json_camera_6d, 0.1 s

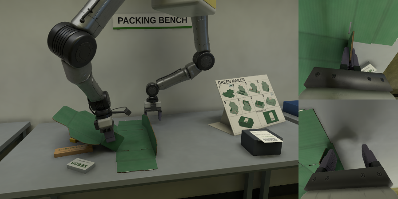R 21 110 1256, 3 97 23, 99 -6 11, 70. L -167 169 926, 21 95 25, 12 23 -97, 2. Base. Camera 1245, -3 -97 -24
{"right": {"position": [0.021, 0.110, 1.256], "rotation": [-0.119, -0.227, 0.967, 0.992, -0.056, 0.109], "gripper": 0.070}, "left": {"position": [-0.167, 0.169, 0.926], "rotation": [0.970, -0.233, 0.070, 0.125, 0.229, -0.965], "gripper": 0.002}, "base": [0.000, 0.000, 0.000]}

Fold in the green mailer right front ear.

{"right": {"position": [0.000, 0.117, 1.233], "rotation": [-0.120, -0.228, 0.966, 0.992, -0.057, 0.110], "gripper": 0.070}, "left": {"position": [-0.167, 0.171, 0.926], "rotation": [0.973, -0.222, 0.068, 0.119, 0.227, -0.966], "gripper": 0.000}, "base": [0.000, 0.000, 0.000]}
